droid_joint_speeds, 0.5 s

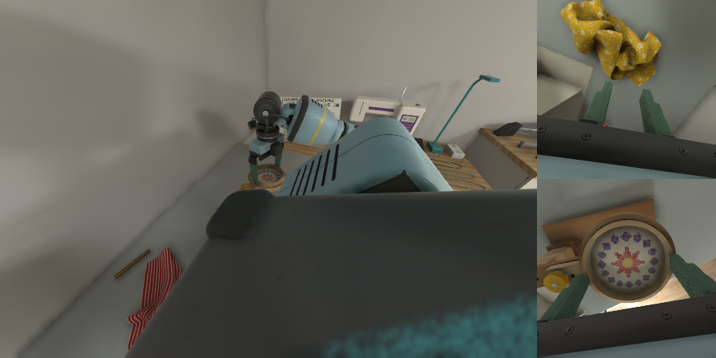R joints -29 70 65 120 -94 107 33, 283 -538 224, 1 2 -100, -35 -94 -2, 110. L joints 137 59 -118 127 98 -78 -17, 391 267 217, 1 0 -100, 99 16 1, 38. Torso joints 452. Base. Head -70 40. Camera 114 -80 597, 26 -72 -65, -94 -34 0

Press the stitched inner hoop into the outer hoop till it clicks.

[-0.02, -0.02, -0.08, -0.01, -0.06, -0.09, -0.03, 0.00, 0.00, -0.01, 0.00, -0.01, 0.00, 0.00, 0.00, 0.65, -0.001, 0.000, 0.000, 0.000, 0.00, 0.00]
